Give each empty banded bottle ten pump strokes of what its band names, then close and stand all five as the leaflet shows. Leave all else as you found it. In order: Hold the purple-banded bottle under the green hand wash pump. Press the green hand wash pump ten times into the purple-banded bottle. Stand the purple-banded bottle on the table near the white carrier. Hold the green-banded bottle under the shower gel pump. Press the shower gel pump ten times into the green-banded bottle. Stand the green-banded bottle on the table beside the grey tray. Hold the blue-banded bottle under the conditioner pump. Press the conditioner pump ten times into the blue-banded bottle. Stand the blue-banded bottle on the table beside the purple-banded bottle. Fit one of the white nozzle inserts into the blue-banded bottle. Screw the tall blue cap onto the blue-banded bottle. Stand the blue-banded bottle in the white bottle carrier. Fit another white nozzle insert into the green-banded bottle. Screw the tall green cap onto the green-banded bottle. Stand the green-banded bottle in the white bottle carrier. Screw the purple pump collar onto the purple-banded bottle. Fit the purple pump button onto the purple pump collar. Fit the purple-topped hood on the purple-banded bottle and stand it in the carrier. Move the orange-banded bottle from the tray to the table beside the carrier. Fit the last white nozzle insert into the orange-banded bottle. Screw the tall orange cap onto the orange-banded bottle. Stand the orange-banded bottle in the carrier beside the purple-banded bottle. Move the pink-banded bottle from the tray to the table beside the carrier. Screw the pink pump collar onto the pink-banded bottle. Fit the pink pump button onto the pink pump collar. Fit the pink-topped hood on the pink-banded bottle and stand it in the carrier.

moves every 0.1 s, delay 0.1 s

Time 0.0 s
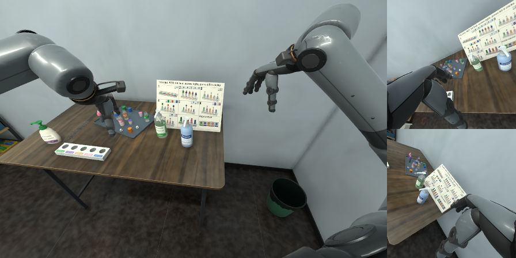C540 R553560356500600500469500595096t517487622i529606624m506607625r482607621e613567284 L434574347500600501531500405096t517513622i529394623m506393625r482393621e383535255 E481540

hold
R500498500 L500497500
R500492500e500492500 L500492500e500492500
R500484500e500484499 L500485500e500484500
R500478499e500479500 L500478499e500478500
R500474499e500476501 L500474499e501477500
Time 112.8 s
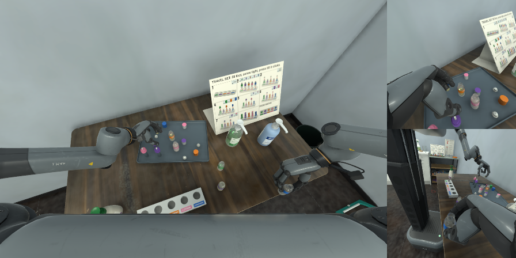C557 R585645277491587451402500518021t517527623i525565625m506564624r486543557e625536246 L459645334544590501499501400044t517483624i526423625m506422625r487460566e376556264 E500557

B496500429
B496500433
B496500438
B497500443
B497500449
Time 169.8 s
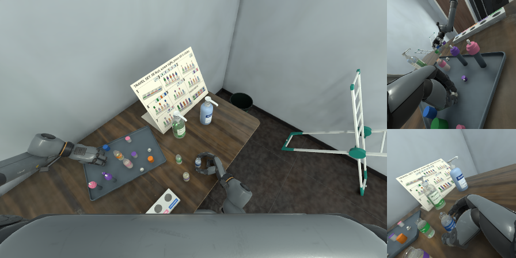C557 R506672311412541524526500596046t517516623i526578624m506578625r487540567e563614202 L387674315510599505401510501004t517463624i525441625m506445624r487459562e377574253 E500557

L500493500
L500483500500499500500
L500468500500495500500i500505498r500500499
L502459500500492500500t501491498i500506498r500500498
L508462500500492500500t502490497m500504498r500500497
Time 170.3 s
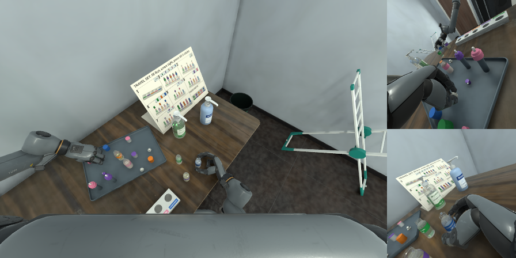C557 R507672311412541524526500596046t517516623i526578624m506578625r487540567e563613202 L387666314510599505401510498004t517463624i525441625m506445624r487459562e374567250 E500557

L517471500500492499500t502489497i499506498m500505498r500499498
L530482500500492499500t502488496i499507498
L542491500500491500500t502487496r500499499
L553496499501490500500t502489497r500500498
L560499498501489499500t502488496i499508497m500506497r500500498
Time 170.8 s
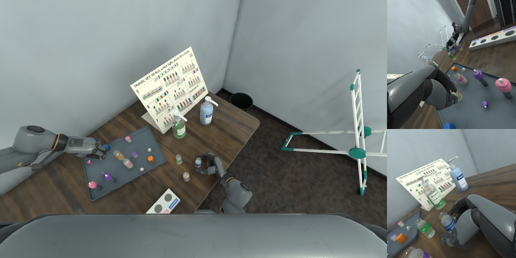C557 R507672311412541524526500596046t517516623i526578624m506578625r487540567e563614202 L400653314509599507402510482003t517462624i525441625m506445625r487458559e371553243 E500557

L564499499500489499500t502487496i499509497
L564499500500489500500t502485495i499510497m500507497
L564499500500489500500t502484494i499510496m500507496
L562499499501489500500i499511496m500508496
L549498499501493500500
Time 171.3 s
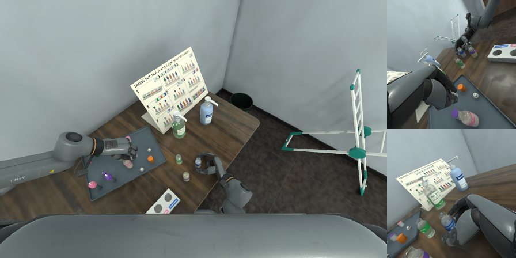C557 R507672311412541524526500596046t517516623i526578624m506578625r487540567e563614202 L435652313507599508408510461002t517462624i525441625m506446625r486458557e371553245 E500557

L535498500500496499500
L527500500500497499500
L527500500500498500500t502486496i499509497m500507497
L528499500500498500500t502487496m500506497r500499499
L527499500t503485495i499510497m500507497
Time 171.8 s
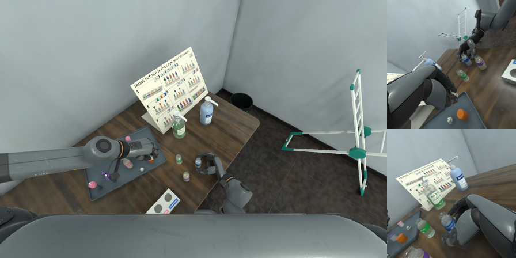C557 R507672311412541524526500596046t517516623i526578624m506578625r487540567e563614202 L456652313507599510413510453002t516462624i525441625m506446625r486458557e374553259 E500557

L525499499t503484494m500508496
L524499500
L524500500t502486495m500507496
L531500499t502489497i499509497m500505498
L547499499
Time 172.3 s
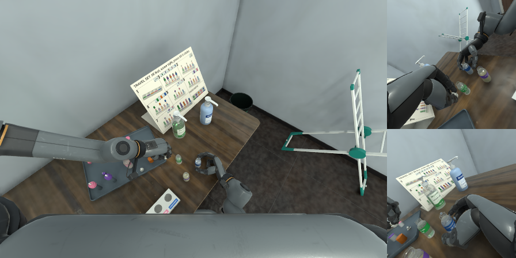C557 R506672311412541524526500596046t517516623i526578624m506578625r487540567e563614202 L470651313507599510413511452002t517462624i525441625m506446625r486457556e383546280 E500557

L557499500m500505497
L560499499t502487496m500506497
L553499499t502485494i499510496m500506496
L537501499501499500500t503483494m500507496e536504522
L522504499e522506512
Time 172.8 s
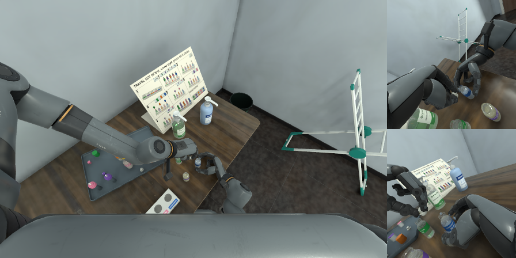C557 R506672311412541524526500596046t517516623i526578624m506578625r487540567e562613202 L498651312506599509413510452002t517462624i525442625m506446625r486457556e407547303 E500557

L511508499t502486495e511510505
L503510500t502489496i499508497m500505497
L501506500
hold
Lm500505498
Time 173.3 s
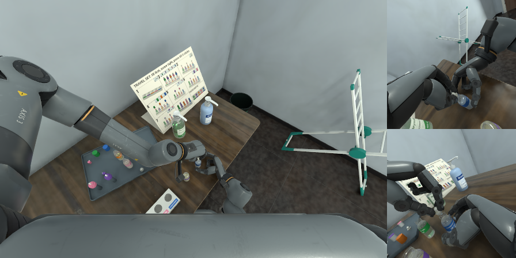C557 R507672311412541524526500596046t517516623i526578624m506578625r487540567e563613202 L504655312507599510414511451002t517463624i525442625m506446625r486457556e414551306 E500557

hold
hold
hold
hold
hold
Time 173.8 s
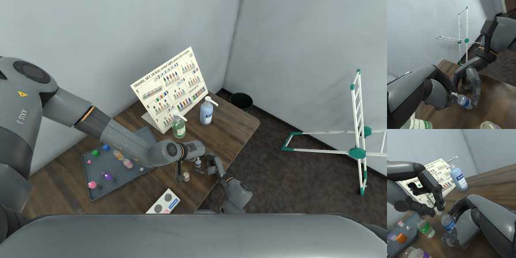C557 R507672311412541524526500596046t517516623i526578624m506578625r487540567e563613202 L504655312507599510414511451002t517463624i525442625m506446625r486457556e414551306 E500557

hold
L500502501499500502500
L501505502499500503500
L502507501
L501506500500500501500
